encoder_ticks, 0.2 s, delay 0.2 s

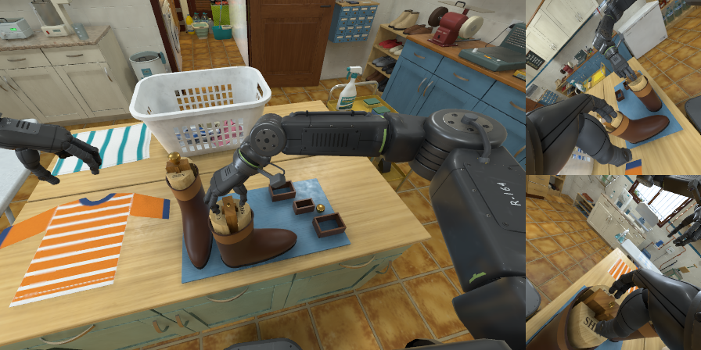R joints 89 28 -95 104 107 -51 -32, 421 44 293, -1 1 -100, -20 98 1, 47, tips 13 10 105, 20 69 105, 5 69 105, -8 34 55, -18 33 50. L joints 116 82 -101 107 122 -75 -43, 434 319 419, -1 0 -100, -38 93 0, 52, tips 13 -7 105, 20 -72 105, 6 -72 105, -8 -34 55, -18 -33 50. Torso joints 895. Base. Head -6 48. Camera 133 -6 713, 66 -7 -74, -10 -100 0
3056,2365,969,3236,3261,1463,1684,47,13,10,105,20,69,105,5,69,105,-8,34,55,-18,33,50,3363,2975,897,3264,3441,1195,1563,52,13,-7,105,20,-72,105,6,-72,105,-8,-34,55,-18,-33,50,895,0,0,2048,1983,2594

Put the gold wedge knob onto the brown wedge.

3108,2364,1012,3241,3300,1409,1712,46,13,10,105,19,70,105,5,69,105,-8,33,55,-17,33,50,3363,2975,897,3264,3441,1195,1563,52,13,-7,105,20,-72,105,6,-72,105,-8,-34,55,-18,-33,50,895,0,0,2048,1984,2593
